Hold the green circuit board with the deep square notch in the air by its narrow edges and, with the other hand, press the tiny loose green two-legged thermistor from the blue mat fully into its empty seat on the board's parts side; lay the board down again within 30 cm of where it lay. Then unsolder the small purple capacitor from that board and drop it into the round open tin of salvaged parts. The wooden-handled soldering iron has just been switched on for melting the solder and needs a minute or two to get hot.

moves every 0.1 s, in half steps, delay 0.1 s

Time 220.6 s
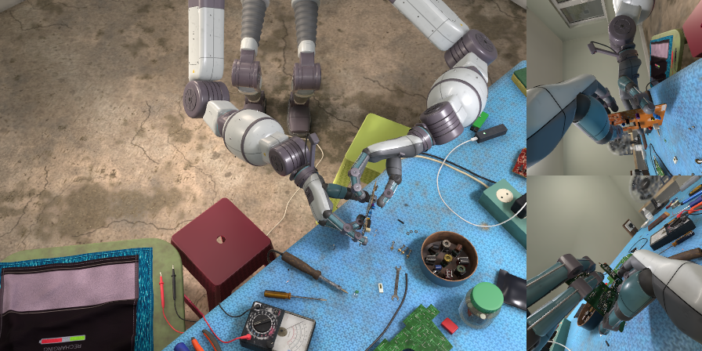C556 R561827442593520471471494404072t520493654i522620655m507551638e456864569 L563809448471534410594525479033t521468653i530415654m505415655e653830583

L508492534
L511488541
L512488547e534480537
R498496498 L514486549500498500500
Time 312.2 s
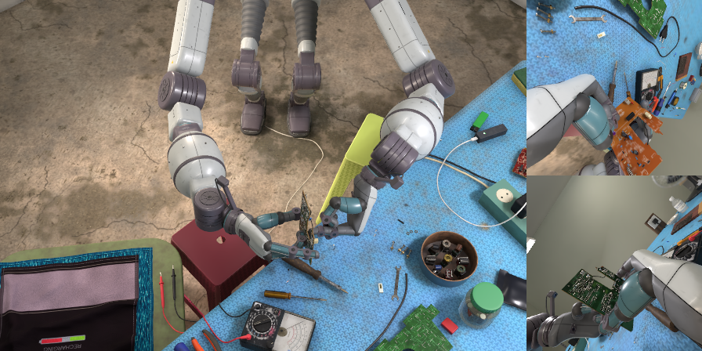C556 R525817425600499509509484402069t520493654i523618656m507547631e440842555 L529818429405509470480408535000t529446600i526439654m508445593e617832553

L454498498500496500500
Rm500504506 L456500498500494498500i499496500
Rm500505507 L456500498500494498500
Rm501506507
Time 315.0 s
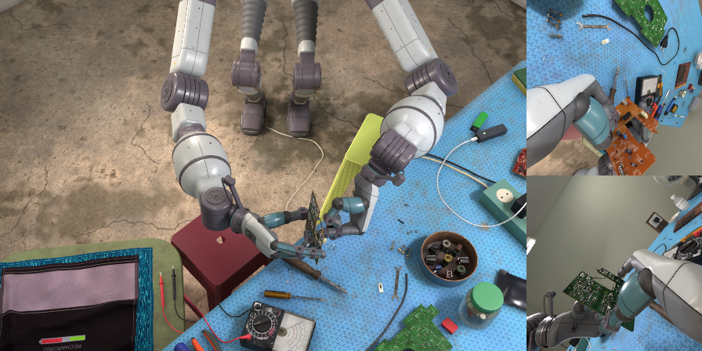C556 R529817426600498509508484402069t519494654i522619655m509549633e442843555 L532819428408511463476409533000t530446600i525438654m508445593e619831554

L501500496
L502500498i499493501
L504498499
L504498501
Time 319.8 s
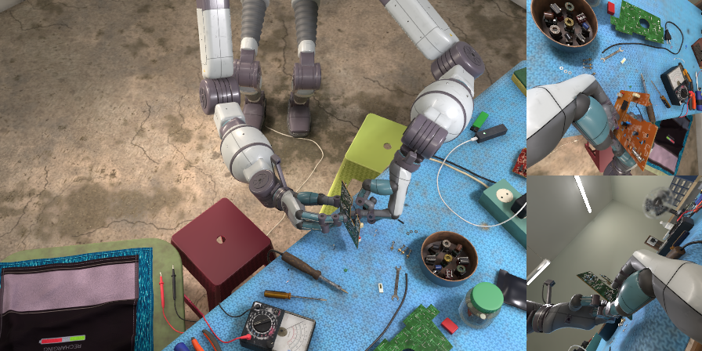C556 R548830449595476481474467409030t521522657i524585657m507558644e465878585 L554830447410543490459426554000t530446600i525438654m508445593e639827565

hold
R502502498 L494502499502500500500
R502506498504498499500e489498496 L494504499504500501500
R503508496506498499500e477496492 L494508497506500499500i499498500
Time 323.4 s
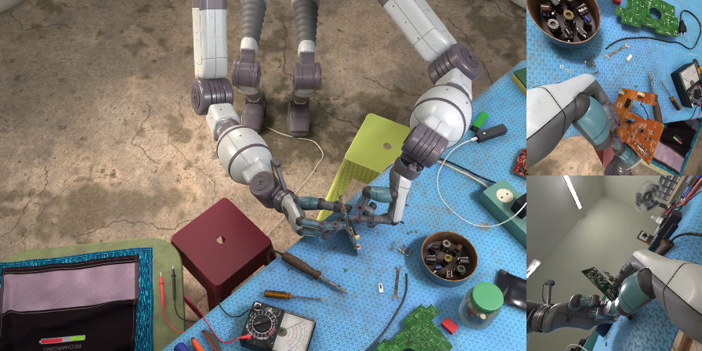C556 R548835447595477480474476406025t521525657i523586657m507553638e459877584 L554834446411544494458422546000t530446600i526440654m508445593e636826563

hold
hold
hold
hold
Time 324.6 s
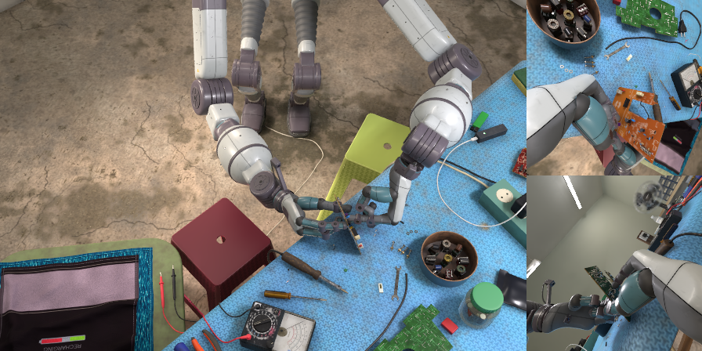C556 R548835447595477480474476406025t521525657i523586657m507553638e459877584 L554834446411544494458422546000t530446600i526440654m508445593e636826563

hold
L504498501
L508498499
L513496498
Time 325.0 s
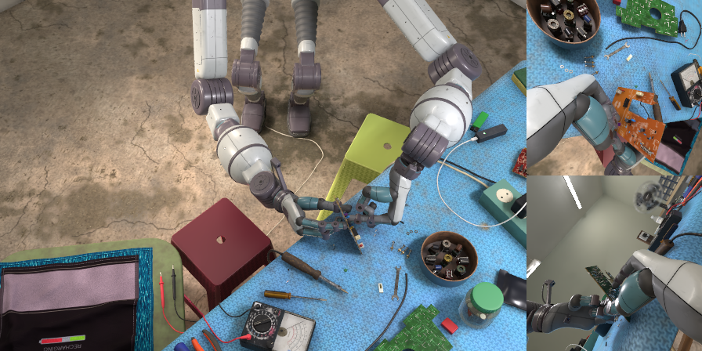C556 R548835447595477480474476406025t521525657i523586657m507553638e459877584 L555834447411544494458422546000t530446600i526440654m508445593e636826563

L516494499
L522488500
L529482499498502500500
L527476499495510495500
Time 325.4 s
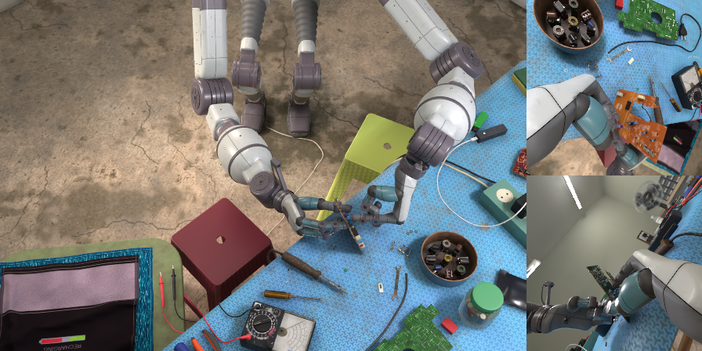C556 R548835447595477480474476406025t521525657i523586657m507553638e459877584 L560831446411544494458422547000t530446600i526440654m508445593e638825564

L520472500492520490500
L508472499486526485500
R500500500 L500476500484528485500
L494478499484530485500
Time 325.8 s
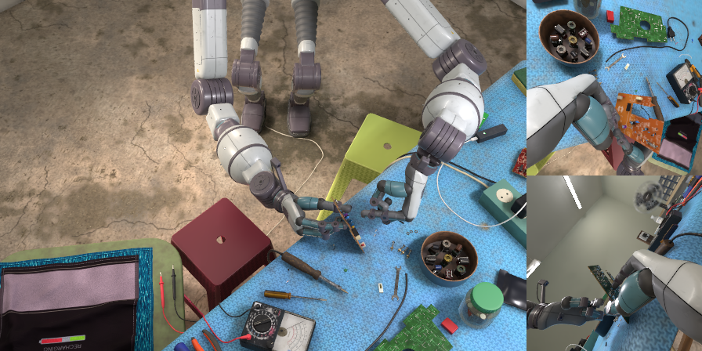C556 R548835447595477480474476406025t521525657i523586657m507553638e459877584 L562827447414551503460430559000t530446600i526440654m508445593e638820562

L494478499483530483500
L496478499483530483500
L496476499484530485500
L496478499484530485500
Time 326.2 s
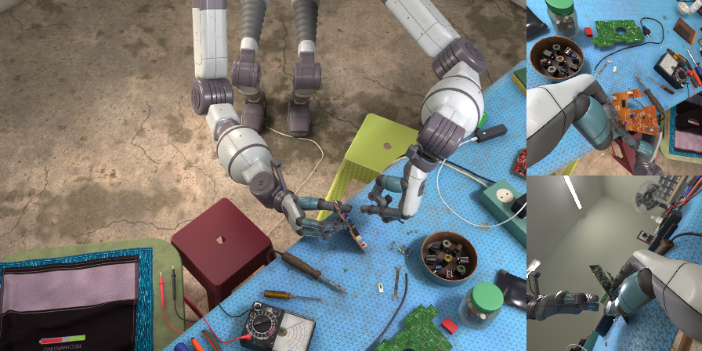C556 R548835447595477480474476406025t521525657i523586657m507553638e459877584 L562822447423563515467442575000t530446600i526440654m508445593e636816558

L494478501484530485500
L496478501484530485500
L494476501483530483500e496474489
L494478501483530483500e496474489
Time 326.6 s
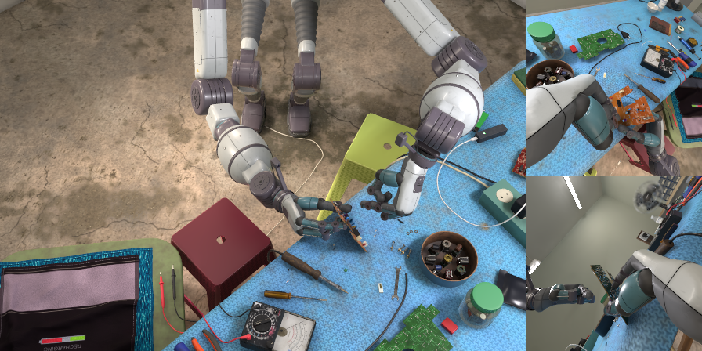C556 R548835447595477480474476406025t521525657i523586657m507553638e459877584 L561818447435573522479455587000t530446600i526440654m508445593e634812556

L494476501484532485500e494476489
L494478501484530485500
L494478501484530485500
L493478505484530485500
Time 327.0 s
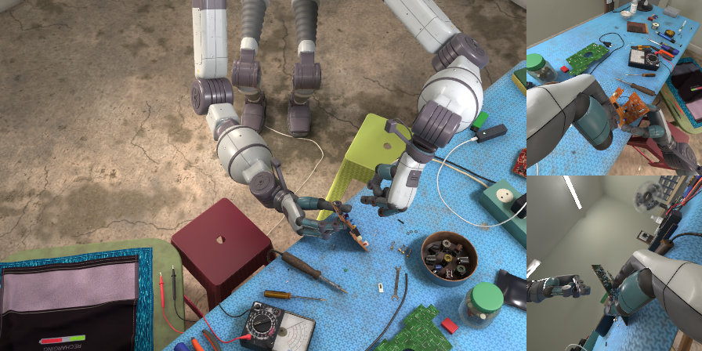C556 R548835447595477480474476406025t521525657i523586657m507553638e459877584 L560813448453584526498470595000t530446600i526440654m508445593e633807553

L495478503484530485500
L495478503485530483500
L493480503485530483500
L493478505484530485500
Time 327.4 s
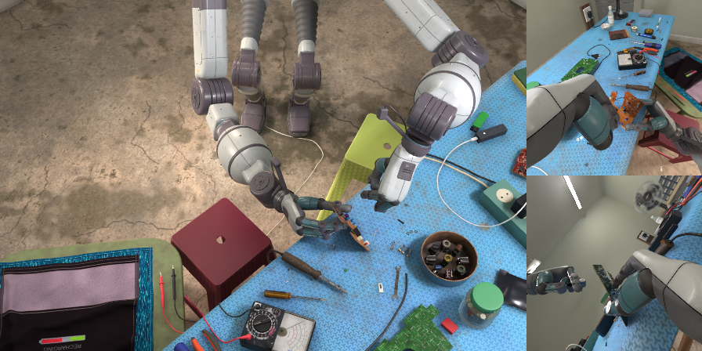C556 R548835447595477480474476406025t521525657i523586657m507553638e459877584 L560810449467591525514479597000t530446600i526440654m508445593e631803551

L493478505484530485500
L493480503484530485500
L493480503482532485500
L495478505482532485500
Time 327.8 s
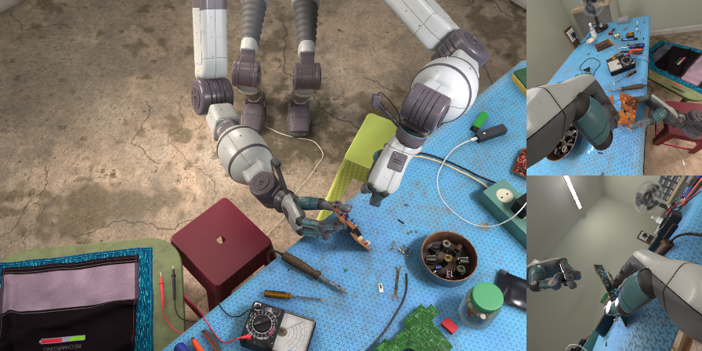C556 R548835447595477480474476406025t521525657i523586657m507553638e459877584 L559806449483597519533488594000t529446600i526440654m508445593e630801550

L495478507484530485500
L491482506484530485500
L489486506485530483500e500484498
L482494507485530483500e500488498
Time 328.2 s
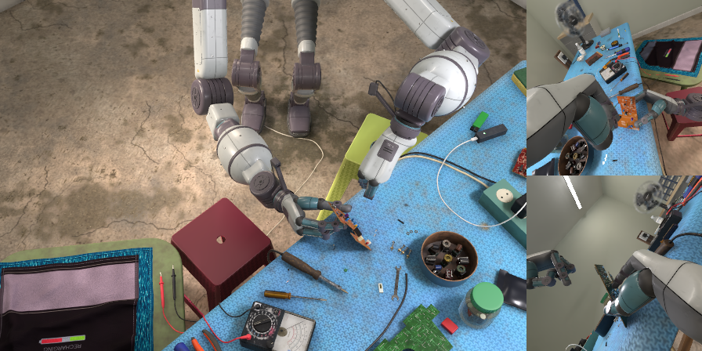C556 R548835447595477480474476406025t521525657i523586657m507553638e459877584 L558802450498600508553494585000t529446600i526440654m508445593e630798550

L478498508484530485500e498494498
L476504510484530485500
L476504510484530485500
L476504512484530485500
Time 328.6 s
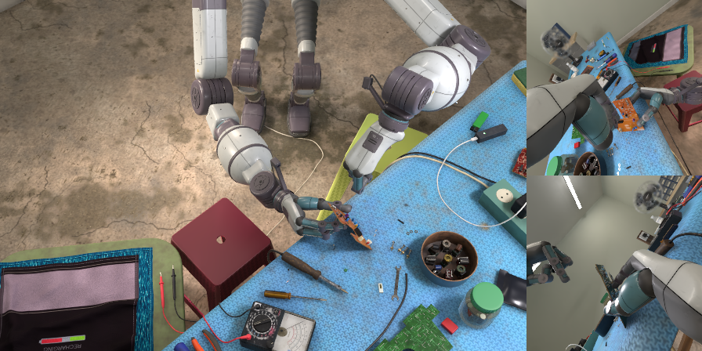C556 R548835447595477480474476406025t521525657i523586657m507553638e459877584 L554801452512599493572496570000t529446600i526440654m508445593e630797549

L476504510484530485500
L478504510484530485500
L478504510485530483500
L478504510485530483500
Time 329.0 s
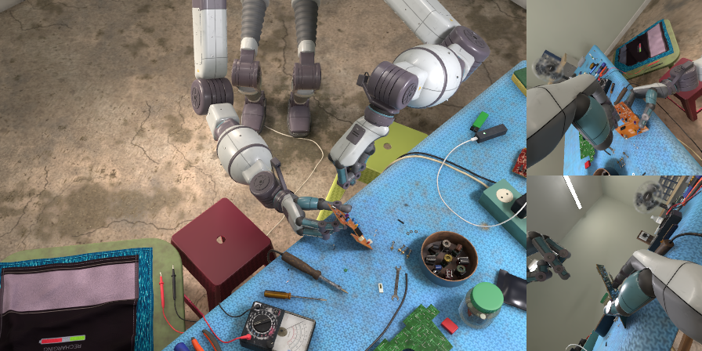C556 R548835447595477480474476406025t521525657i523586657m507553638e459877584 L549802453521595477585494553000t529446600i526440654m508445593e630798549

L476504512484532485500
L477504512484530485500
L480504511484530485500
L478504510486530485500
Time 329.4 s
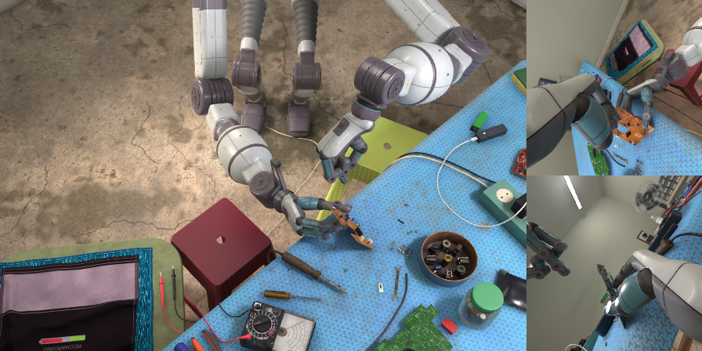C556 R548835447595477480474476406025t521525657i523586657m507553638e459877584 L545802455525590463593490536000t529446600i526440654m508445593e630799550

L480506511486528485500e504496501
L487504506492518490500
hold
hold
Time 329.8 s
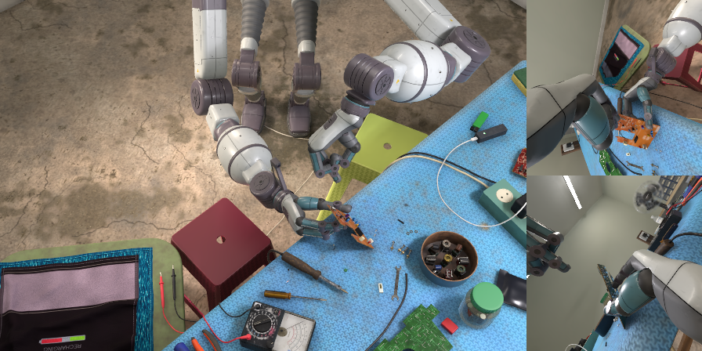C556 R548835447595477480475476406025t521525657i523586657m507553638e458877584 L541803456525584452596484522000t529446600i526440654m508445593e630798550

hold
hold
Lt500499500i500499500
Lt500499509i499488503m500500506
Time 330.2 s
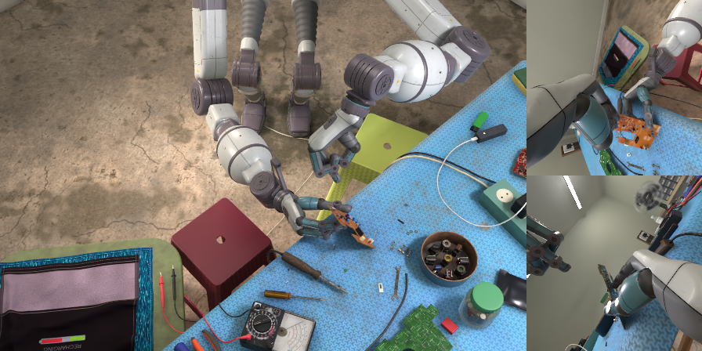C556 R548835447595477480474476406025t521525657i523586657m507553638e458877584 L541803456525584452596484522000t529446600i526440654m508445593e630798550

Lt497512538i498465506m499493529
Lt494542553i500450504m498464553
Lt493565539i503442497m498436551
Lt495555514i506462495m499441529
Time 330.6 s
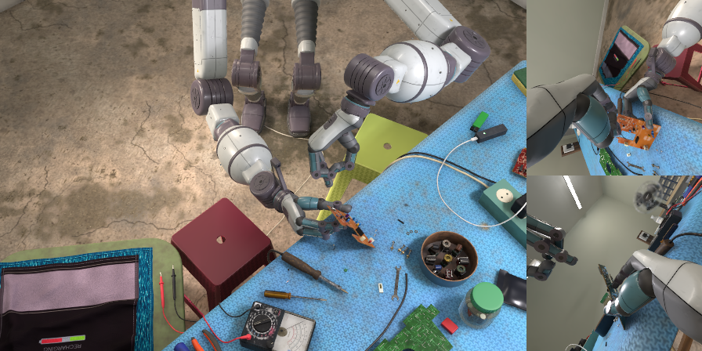C556 R548835447595477480474476406025t521525657i523586657m507553638e458877584 L542803456525584452596484522037t525470648i525399659m506426638e630798550

Lt498528499i504480495m500467507
Lt499510497m500481500
Lt500504499
hold
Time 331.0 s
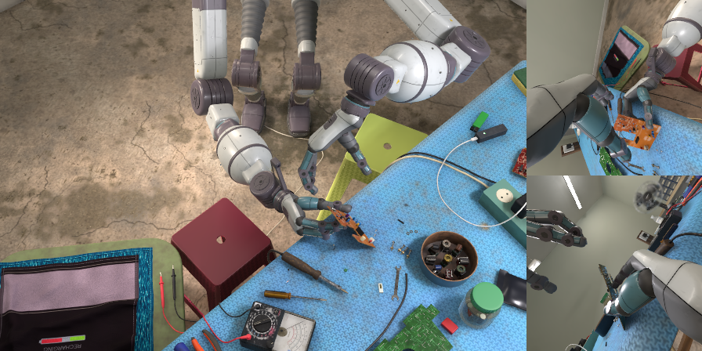C556 R548835447595477480474476406025t521525657i523586657m507553638e458877584 L542803456525584452596484522118t521512652i529374655m506374655e630798550

hold
hold
Lt500499501i501498500m500501500
L498500498t500496501i500502500m500505500
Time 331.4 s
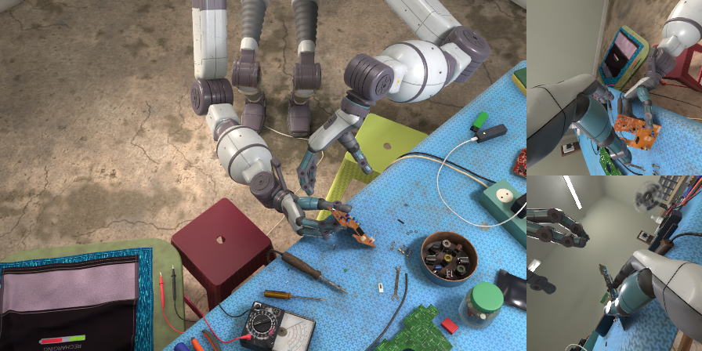C556 R548835447595477480474476406025t521525657i523586657m507553638e458877584 L542803456525584452596484522119t522514652i530374655m506370654e630798550

L499502496500498498500t500492502i500506500m500508500
L497504495503496496500t500490501i500509500m500510500
L495504495503496496500t500489501i500510500m500510500
L495502493503496496500t500491500i500510500m500511500
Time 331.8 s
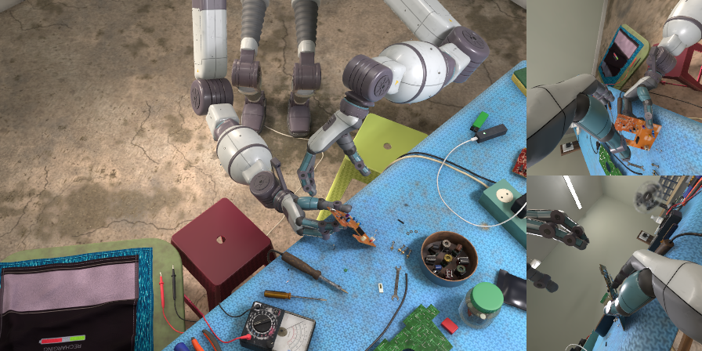C556 R548835447595477480474476406025t521525657i523586657m507553638e458877584 L541804455527584454596482523100t522503654i530384655m506381654e629798548

L497502493503494496500i500510500m500511500
L496504491505494497500t500497498i500510500m500511500
L494506491505494497500t500495499i500510500m500511500
L494506491505492495500t500492500i500511500m500511500
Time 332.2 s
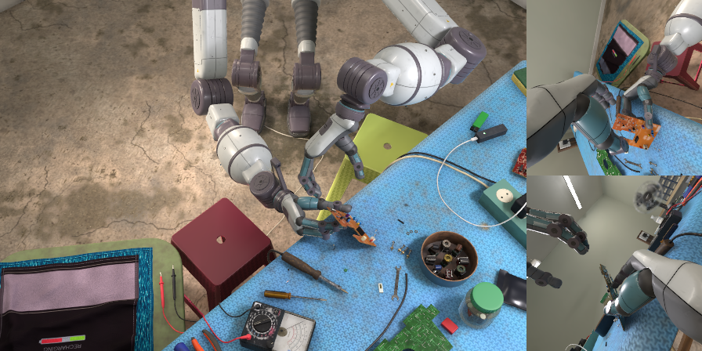C556 R548835447595477480474476406025t521525657i523586657m507553638e458877584 L540805453531585458594479527079t522496653i529397655m506396654e625796546

L494506489505492495500t499490500i500511500m500511500
L494506489505492495500t500489500i500511500m500510500
L494506489505492495500t500489500i500511500m500510500
L492506488505492495500t500489500i500506500m500511500
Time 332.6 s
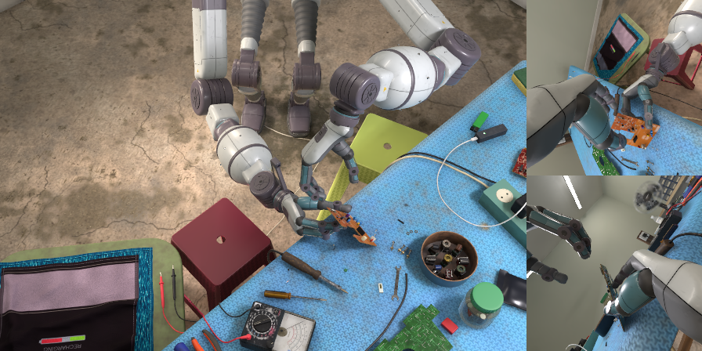C556 R548835447595477480474476406025t521525657i523586657m507553638e458877584 L539806451536585462592475531056t522485653i529409655m506407654e621795543

L492506486505492495500t500489500i500506500m500505500
L492508486505490493500t500489500i500505500m500505500
L492508486505490493500t500490500m500503500
L490508486507490493500t500495499i500506498m500504499
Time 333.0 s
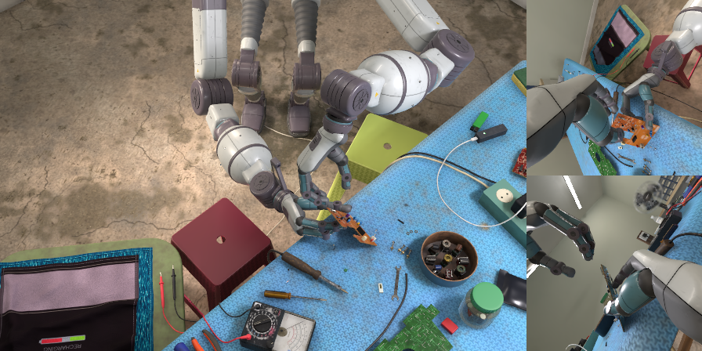C556 R548835447595477480474476406025t521525657i523586657m507553638e459877584 L538808449543585469588469536034t522471653i529417655m506416655e615793540

L491508484507490493500t500501500i501500500m500501500
L491510482507490493500t500499500i500499500
L491510482505490493500t500495500i500502500m500501500
L491508482505488493500t501485496i500509497m500505498
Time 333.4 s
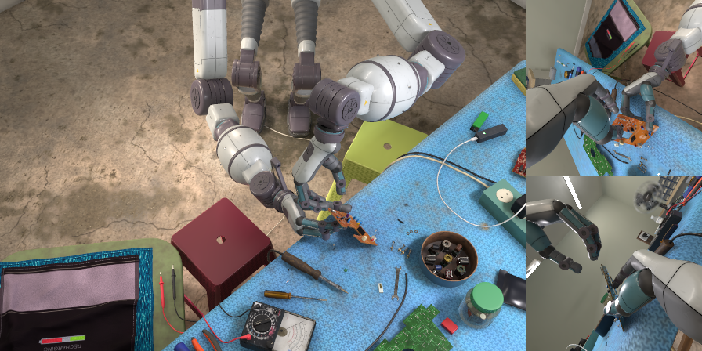C556 R548835447595477480474476406025t521525657i523586657m507553638e458877584 L536810445548584477584463540030t522468653i530419655m506418654e607791537

L491508484508488491500t500499500i500499500m499500500
L489510482508488491500m500498501
L489510480508488491500
L491510482507490493500
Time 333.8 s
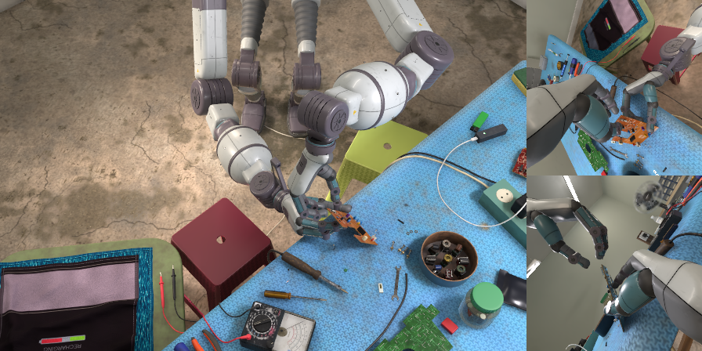C556 R548835447595477480474476406025t521525657i523586657m507553638e459877584 L535812442555582487577456545025t522465653i530419654m506418654e598788534

L494506491505494495500
hold
hold
hold
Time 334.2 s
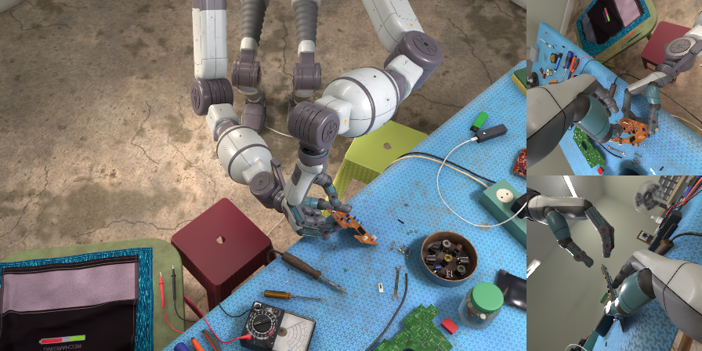C556 R548835447595477480474476406025t521525657i523586657m507553638e458877584 L534813440558581492574452546027t522466653i530419654m506418655e594787533

hold
L508514501498496498500t500498500i500501500m500502500
L516526501497494495500t500499500i501500500m500501500
L520530502497496495500t500492499i500505499m500503499e521512508
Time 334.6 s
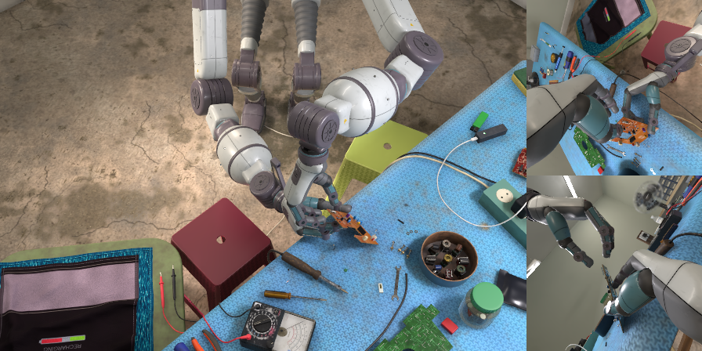C556 R548835447595477480474476406025t521525657i523586657m507553638e458877584 L535816441560580492572451549025t522465653i530419654m506419655e595788533

L520526500t500499500i500501500m500502500e519506505
L518520499t500499500i500501500m500501500
L514516500t501490497i500506498m500504498
L510512500t500501500i500500501m500501500
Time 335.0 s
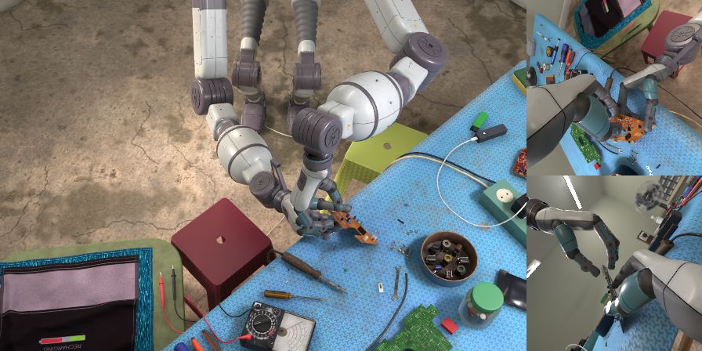C556 R548835447595477480474476406025t521525657i523586657m507553638e459877584 L539820441560579492572451549018t522460652i530423654m506422654e599790534

L508510499t500499500i500501500m500501500
L506506499t500494499i500504499m500503500
L506506499t500502501i500501500m500500501
Lt499504501i500498501
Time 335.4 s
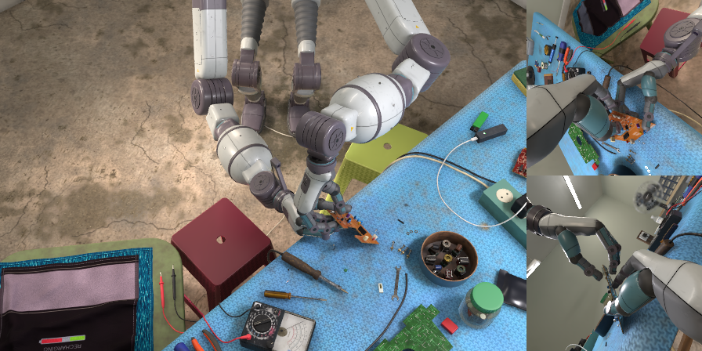C556 R548835447595477480474476406025t521525657i523586657m507553638e459877584 L540822440560579492572451549011t522456652i530426653m506424654e600791535

hold
Lm500499500
Li500499500
Lt500499500i500502500m500503499
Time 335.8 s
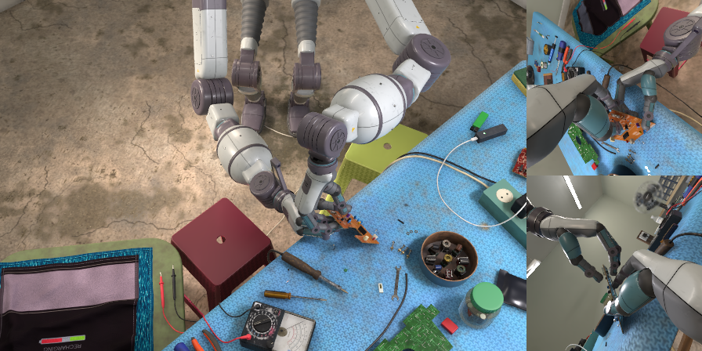C556 R548835447595477480474476406025t521525657i523586657m507553638e459877584 L541822440560579492572451549019t521461653i530423655m506422655e600791535

Lt500496500i500505500m500506500
hold
Lt500496500i500505500m500505500
Lt500497500i500505500m500506500
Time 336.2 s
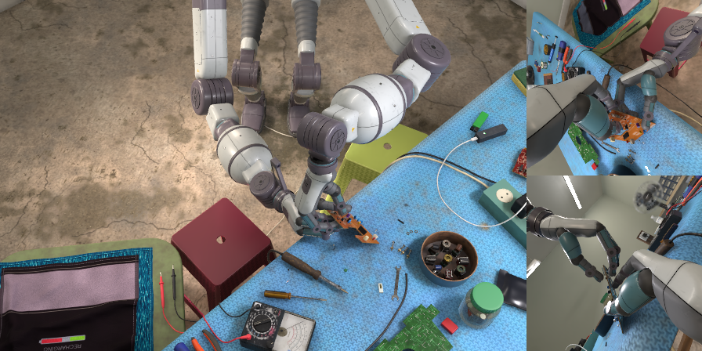C556 R548835447595477480474476406025t521525657i523586657m507553638e459877584 L541822440560579492572451549011t521458653i530427655m506428655e600791535

Lt500497500i500505500
Lt500497501i500506500m500506500
Lt500496501i500505500m500501500
Lt500495500m500500499
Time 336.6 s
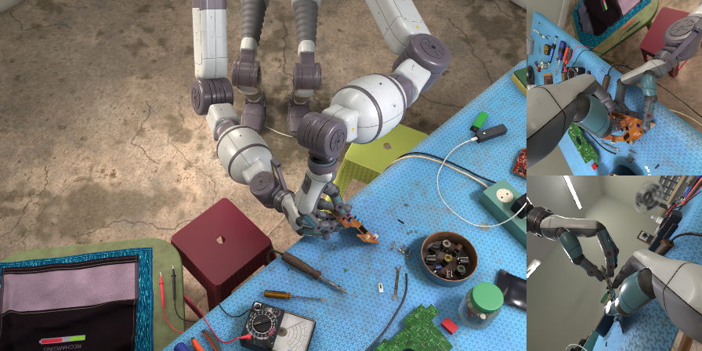C556 R548835447595477480474476406025t521524657i523586657m507553638e459877584 L541822440560579492572451549001t521455654i530434655m506433655e600791535

Lt500494498i500504498m500503498
Lt502484494i499512495m500508497
Lt503473488i499519491m501512495
Lt504470487i499520491m501512495
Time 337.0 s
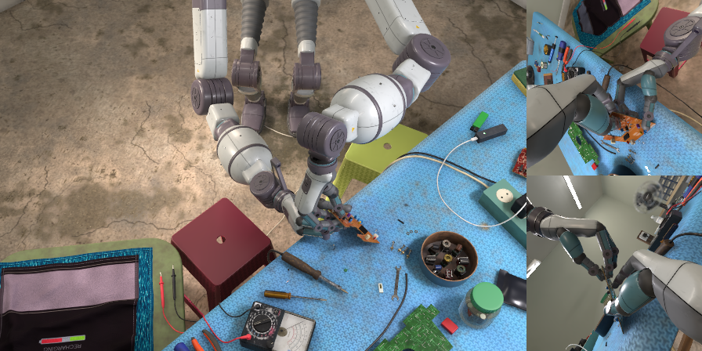C556 R548835447595477480474476406025t521524657i523586657m507553638e459877584 L541822440560579492572451549000t521452653i530435654m506434654e600791535

Lt504470487i498520491
Lt503470487
hold
hold
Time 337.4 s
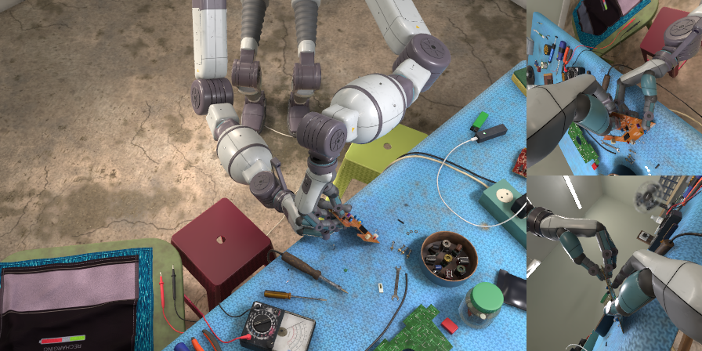C556 R548835447595477480474476406025t521524657i523586657m507553638e459877584 L541822440560579492572451549000t521452653i529436654m506435655e600791535

hold
hold
Rt500499500
Ri500501500
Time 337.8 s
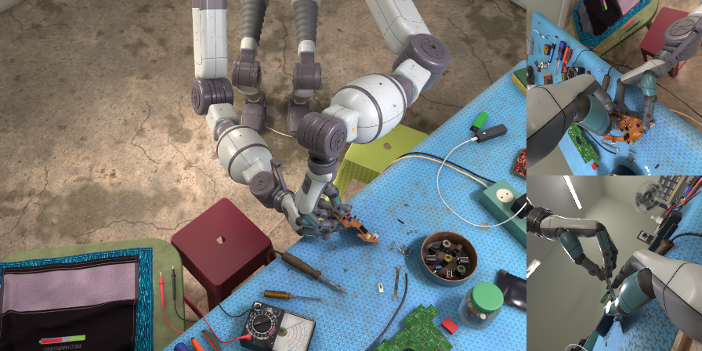C556 R548835447595477480474476406025t521524657i523586657m507553638e459877584 L541822440560579492572451549000t521452653i529436654m506435655e600791535

Rt500498500i500502500
hold
Rt500501499i499501499m501496485
Rt500504498m501496473
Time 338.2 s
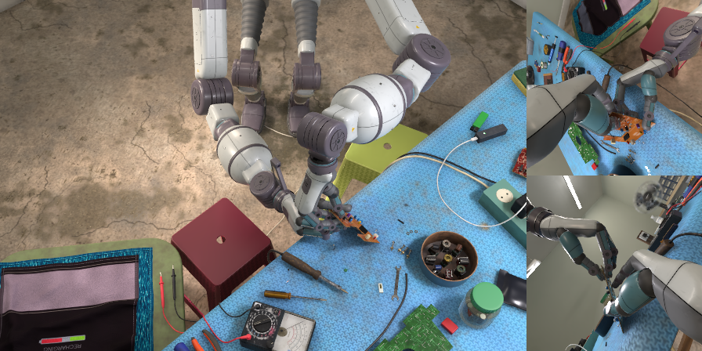C556 R548835447595477480474476406026t521523656i523588657m508551634e459877584 L541822440560579492572451549000t521452653i529436654m506435655e600791535

Rt500503497i499502498m501500467
Rt500499498i499505499m500503476
Rt500495498i499508499m500502489 L500498502
R496494497500498502500t500491499i499509500m500503493 L503488505498502502500
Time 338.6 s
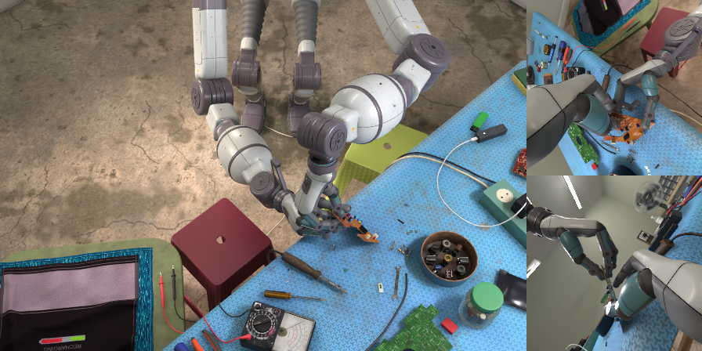C556 R548835447595477480474476406026t521525654i522591655m508551600e459877584 L541822440560579492572451549000t521452653i529436654m506435655e600791535

R495486495499498504500t500491499i499510499m500501497 L507476505497504506500
R493480495499498506500t500491500i500510500 L509468508497506508500
R493478495499498508500t500491500i500510500m500501497 L508466510499508508500
R491476494497496508500t500490500i500511500m500502497 L510464510497508508500
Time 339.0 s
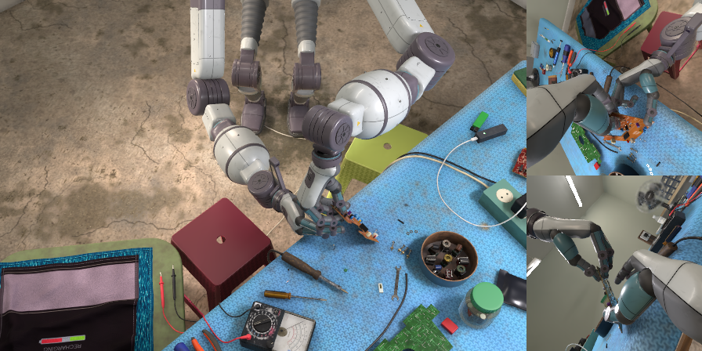C556 R547831446596480482477474406046t521513653i521605655m508553595e453874580 L542816442556582487576455547000t521452653i529436654m506436655e605790536

R491476494498494510500t500490500i500511500 L510462510496508509500
R495478493498492512500t500489500i500510500 L508468510496510511500
R494480491500490514500t500490500 L507476507496512513500
R500488490501486514500t500493501i500506500 L505486507495516515500
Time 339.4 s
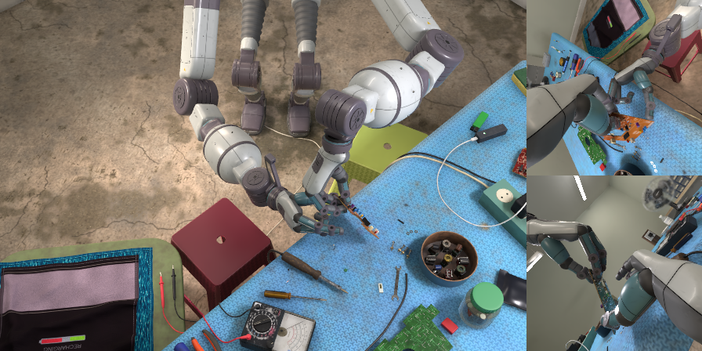C556 R546827445598488487484471406067t521499653i521618655m508554593e443866573 L543809444548586480583463543000t521452653i529436654m506436655e611790539

R500488486501484516500t501496501i501507499 L506488503493516517500
R504490487503482517500t501492499i501506499 L505490505493518517500
R501488484505484517500t500491498i500507498 L507492505493518517500
R500490486505484517500e461426454 L505492505493516517500e533514518
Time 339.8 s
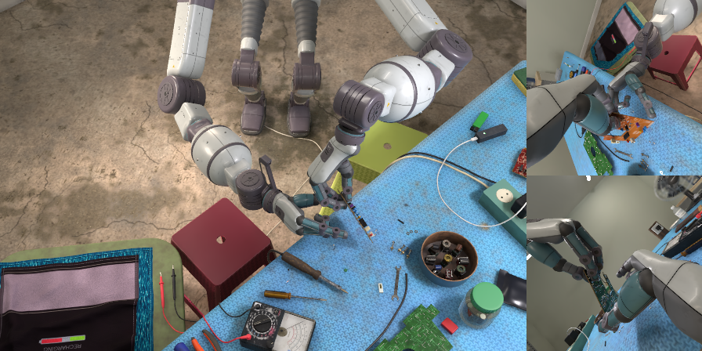C556 R547826443600498498498472404078t522492653i522625654m508554593e435854564 L544807444536589471590475534000t521452653i529436654m506436655e618794542

R500490486505486519500e469426458 L506494503493516517500
R501492484505486517500e478432462 L506492501493516517500
R501492484507488516500t500499500e488438465 L508494503495514515500
R499496484507490516500 L506498501496514513500
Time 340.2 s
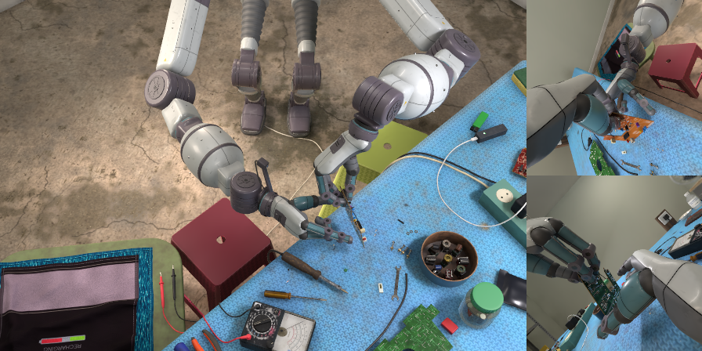C556 R547825440599510509511476403085t521487652i522629653m508554593e430840556 L545805445521590463596488525000t521452653i529436654m506436655e624798546

R500492486506490513500 L504496501496512513500
R500494490506490513500 L506496501496510511500
R501496492506492511500 L506496501496510509500
R497498493 L502498500497506506500
